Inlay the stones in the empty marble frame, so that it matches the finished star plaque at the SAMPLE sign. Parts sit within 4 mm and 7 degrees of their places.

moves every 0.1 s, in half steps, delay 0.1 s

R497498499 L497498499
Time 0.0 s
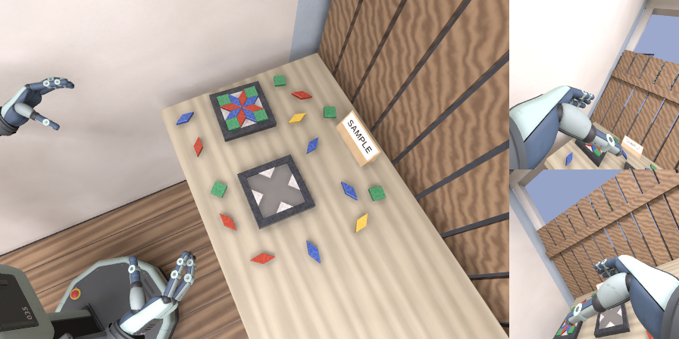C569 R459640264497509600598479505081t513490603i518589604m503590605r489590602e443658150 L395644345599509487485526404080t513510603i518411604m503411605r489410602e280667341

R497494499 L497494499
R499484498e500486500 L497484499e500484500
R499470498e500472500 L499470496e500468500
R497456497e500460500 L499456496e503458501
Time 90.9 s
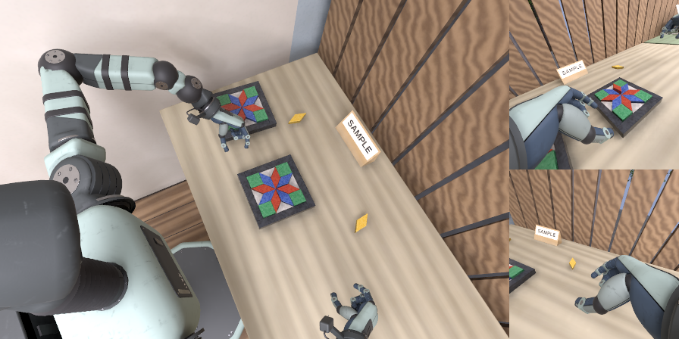C569 R552691251478577560594501534029t512511604i512567606m505536562r492534555e515652149 L486700348510578438401500483029t513489605i513433606m505464562r492466556e389644369

hold
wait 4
L499500498
hold
hold
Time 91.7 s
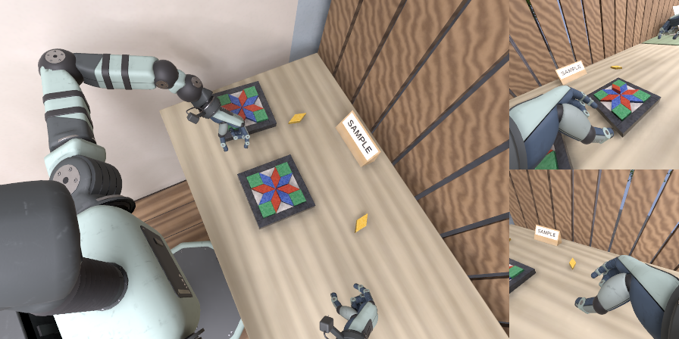C569 R552691251478577560594501534029t512511604i512567606m505536562r492534555e515652149 L486700348510578438401500484029t513489605i513433606m505464562r492466556e390644369

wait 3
L508502493t500497500i500502500
L522508485t500493499i500506499m500500499r500500499
L543514471t500498500i500501500m500500501r499500500
L562522460r499500500
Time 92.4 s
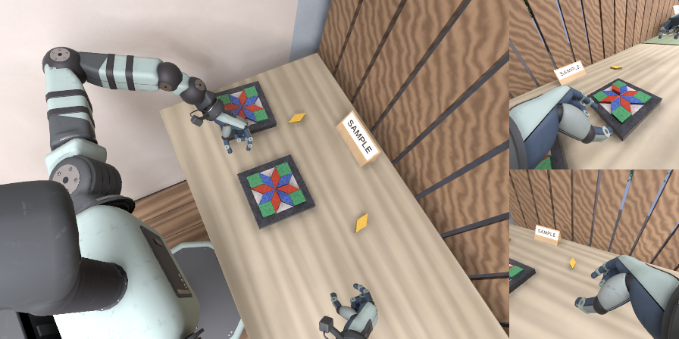C569 R552691251478577560594501534029t512511604i512567606m505536562r492534555e515652149 L490701346510578438401500484023t513485604i513436605m505464562r492466555e392644370

L575526450i500498500m500500501r500500501e587500521
L581528448t500501500e594506518
L582526445e600510509
L580526446
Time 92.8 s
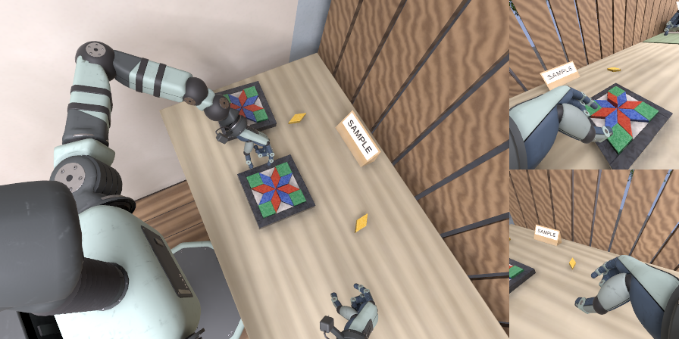C569 R552691251478577560594501534029t512511604i512567606m505536562r492534555e516652149 L506707336509578438401499484025t513487605i513434605m505464563r492466556e409644374

L575526448
L570522454
L551516466
L531510480
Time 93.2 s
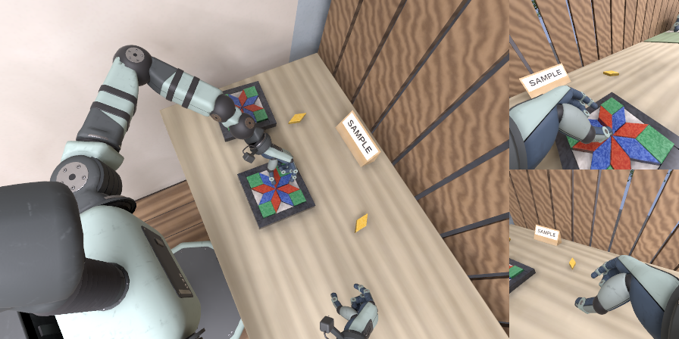C569 R552691251478577560594501534029t512511604i512567606m505536562r492534555e515652149 L522713326509578438401499484025t513487605i513434605m505464563r492466556e429646373

L512502491
hold
hold
hold
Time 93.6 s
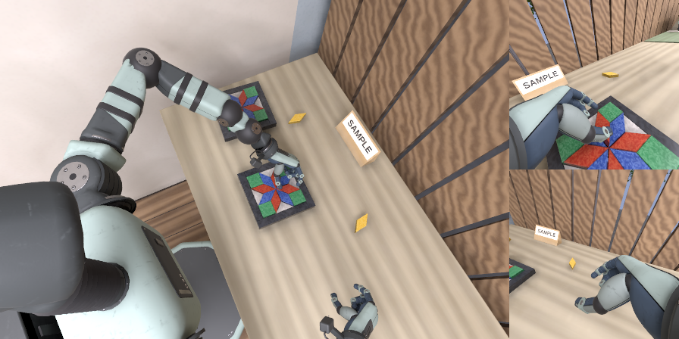C569 R552691251478577560594501534029t512511604i512567606m505536562r492534555e515652149 L525713324510578438401500484025t513487605i513434605m505464563r492466556e434647372

hold
hold
hold
hold
L496498501
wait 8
L505500502
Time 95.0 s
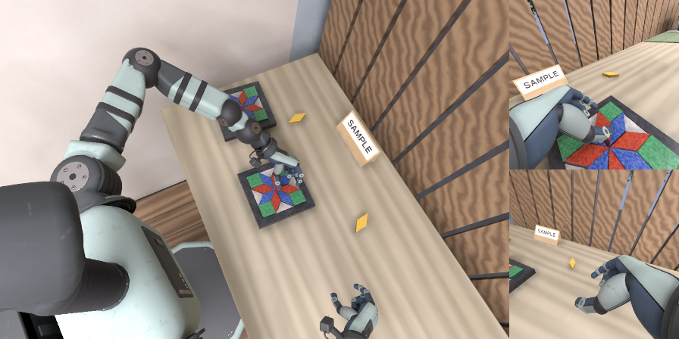C569 R552691251478577560594501534029t512511604i512567606m505536562r492534555e515652149 L524713324510578438401500484025t513487605i513434605m505464563r492466556e434647372

L515500505
L520502507
L518506508
L510512505
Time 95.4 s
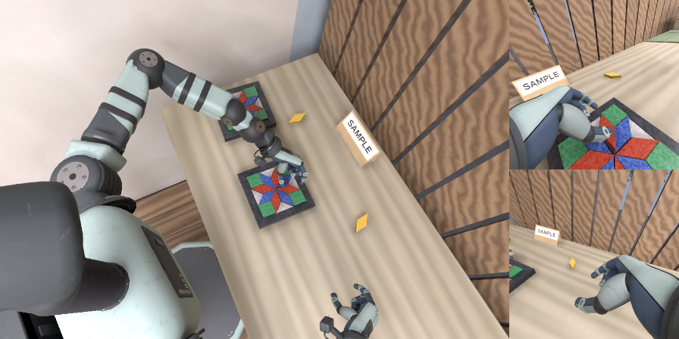C569 R552691251478577560594501534029t512511604i512567606m505536562r492534555e515652149 L528714325510578438401500484025t513487605i513434605m505464563r492466556e436647371

L500516500
L497512499
hold
hold
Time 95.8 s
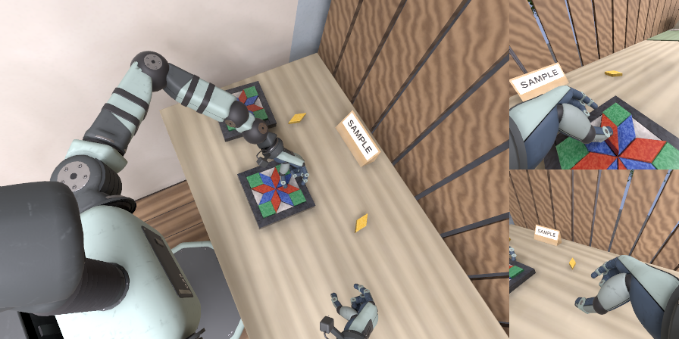C569 R552691251478577560594501534029t512511604i512567606m505536562r492534555e515652149 L529717325510578438401500484025t513487605i513434605m505464563r492466556e438648371

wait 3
L498500501
hold
Lt499500499
L497502499
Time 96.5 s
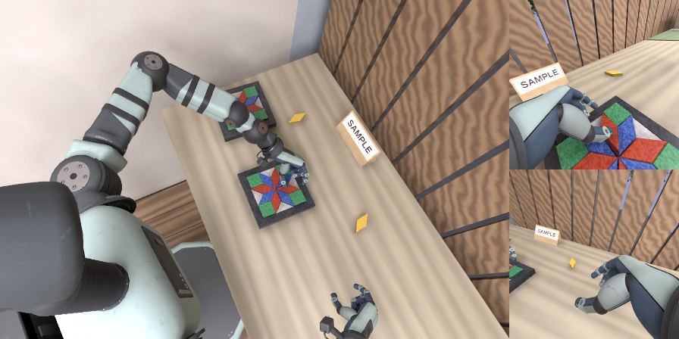C569 R552691251478577560594501534029t512511604i512567606m505536562r492534555e515652149 L529717326510578438401500484025t513487605i513434605m505464563r492466556e438648371

L499502498
L502500499t499500500
hold
L500498500
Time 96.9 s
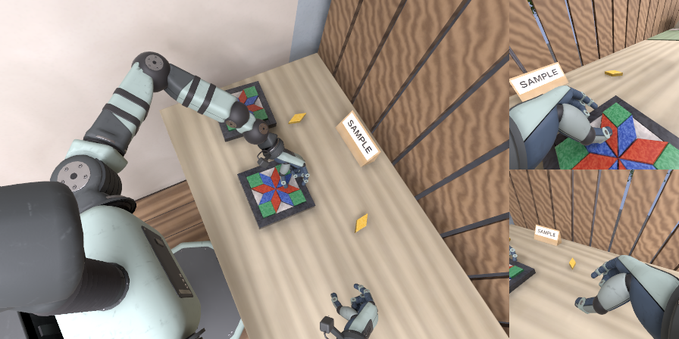C569 R552691251478577560594501534029t512511604i512567606m505536562r492534555e515652149 L529717325510578438401500484025t512487604i513434605m505464563r492466556e439648371

L499500498
Lt501500500
hold
hold
L498484501
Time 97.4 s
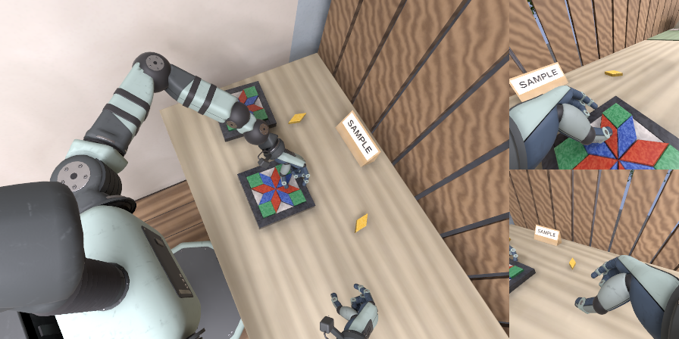C569 R552691251478577560594501534029t512511604i512567606m505536562r492534555e515652149 L530717325510578438401500484025t513487604i513434605m505464563r492466556e439649371

L498470501
L498474501
L496490500
hold
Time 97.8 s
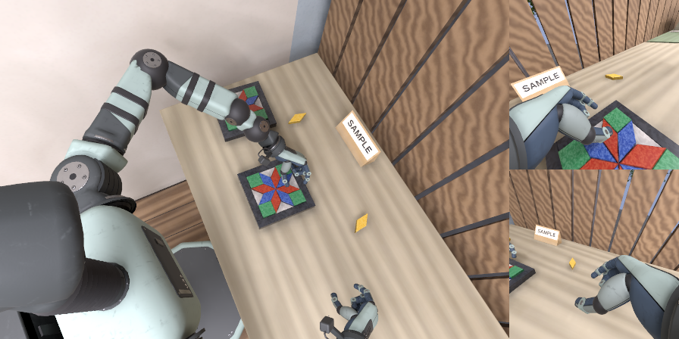C569 R552691251478577560594501534029t512511604i512567606m505536562r492534555e515652149 L530713325510578438401500484025t513487604i513434605m505464563r492466556e439646371

hold
hold
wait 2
L485494506t500502500i500498500
L471490513
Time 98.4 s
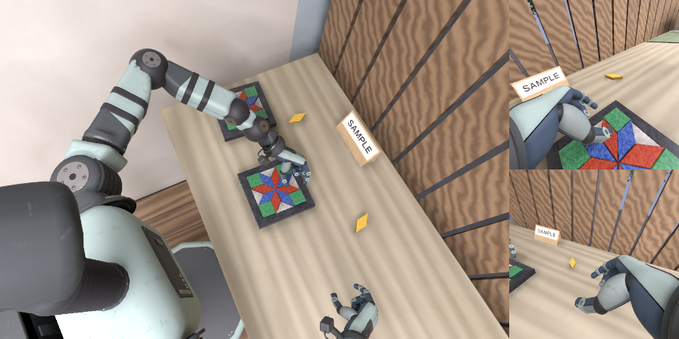C569 R552691251478577560594501534029t512511604i512567606m505536562r492534555e515652149 L529713325510578438401500484025t513487604i513434605m505464563r492466556e438646371

L446484527
L425478539
L412472544
L406470546
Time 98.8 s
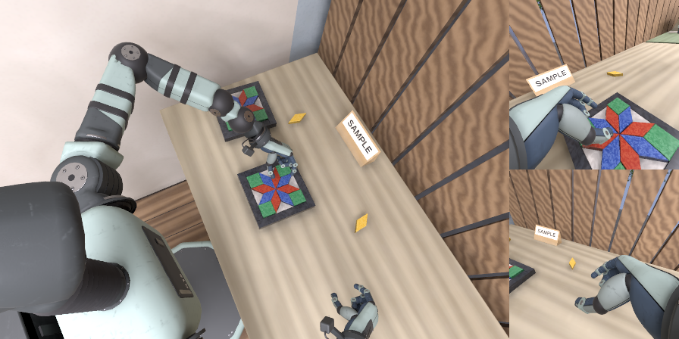C569 R552691251478577560594501534029t512511604i512567606m505536562r492534555e515652149 L518710332510578438401500484028t513489604i513433605m505464563r492466556e427644373

L403472548
L405472549
L411474547
L417474542
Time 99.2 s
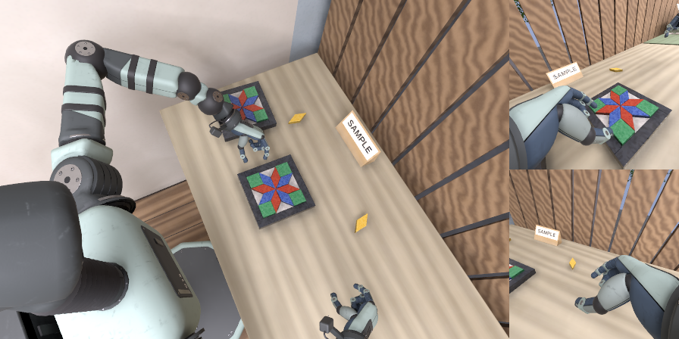C569 R552691251478577560594501534029t512511604i512567606m505536562r492534555e515652149 L498703342510578438401500484028t513489604i513433605m505464563r492466556e405642373

L439480530
L460488519
L482494509
hold
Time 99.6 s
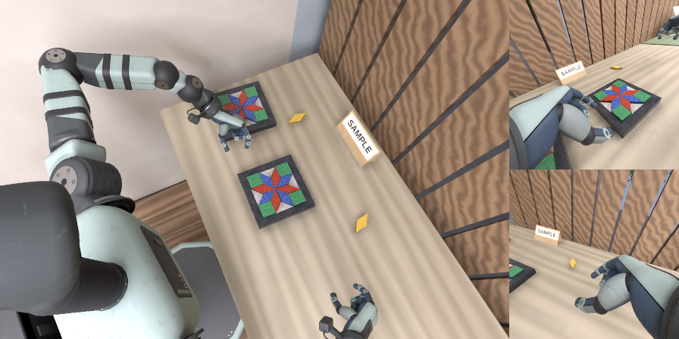C569 R552691251478577560594501534029t512511604i512567606m505536562r492534555e516652149 L486700348510578438401500484028t513489604i513433605m505464563r492466556e390644369

hold
hold
L497500499
hold
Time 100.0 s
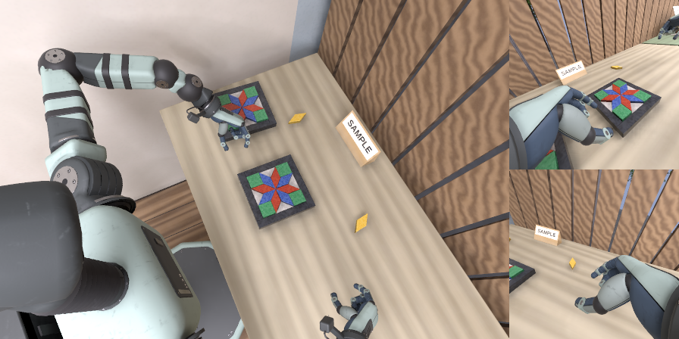C569 R552691251478577560594501534029t512511604i512567606m505536562r492534555e516652149 L487700348510578438401500484028t513489604i513433605m505464563r492466556e390644369

hold
hold
L499498498
hold
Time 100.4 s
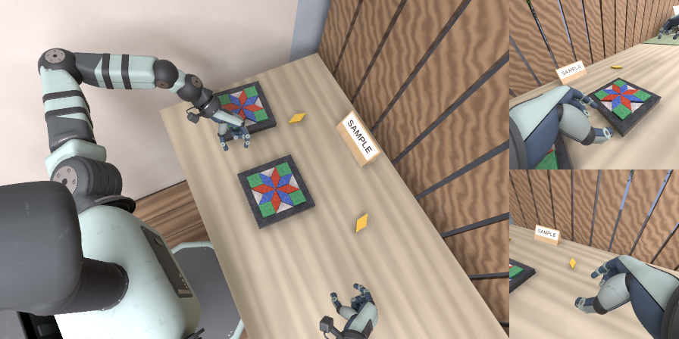C569 R552691251478577560594501534029t512511604i512567606m505536562r492534555e516652149 L486700348510578438401500484028t513489604i513433605m505464563r492466556e390644369

hold
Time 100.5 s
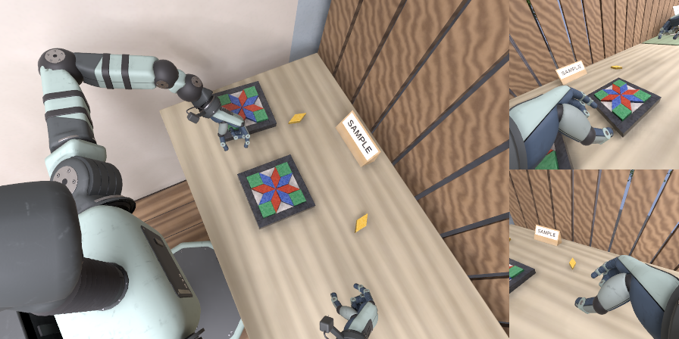C569 R552691251478577560594501534029t512511604i512567606m505536562r492534555e516652149 L486700348510578438401500484028t513489604i513433605m505464563r492466556e390644369

L499500498
hold
hold
hold
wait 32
done
